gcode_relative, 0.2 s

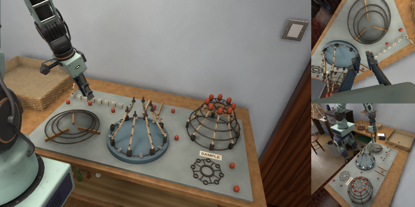R 486 72 208, 28 -16 -95, 49 87 0, 23. Base. Camera -164 -320 686, 81 15 -57, 23 -97 8

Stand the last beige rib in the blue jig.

G91 G1 X34.5 Y39.8 Z-7.5 A0.1 B0.3 C5.6 S23.2
